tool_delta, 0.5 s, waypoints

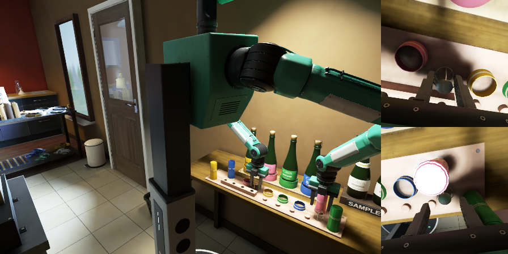R 565 626 802, 0 100 1, 75 1 -66, 54. L 351 673 1042, -1 100 0, 76 1 -65, 36. Base. Camera 700, -1 30 96, 100 2 0

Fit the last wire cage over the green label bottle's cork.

R500500500500500500500 L537501356500501563497 B500500500
